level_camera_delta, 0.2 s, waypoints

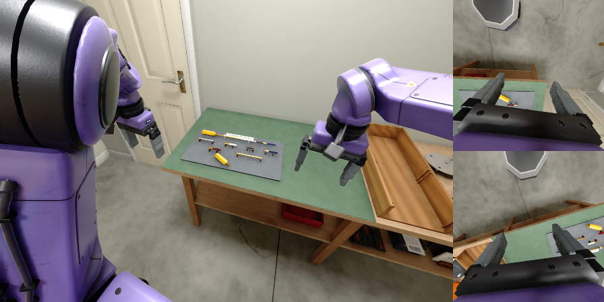R 230 339 293, 0 100 0, -90 0 43, 94. L -242 364 409, 0 100 0, -90 0 43, 94. Base. Head 25 43. Camera 645, 0 68 73, 100 0 0

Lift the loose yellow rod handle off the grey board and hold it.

R499501504499500500500 L499502503500500500500 B524501538
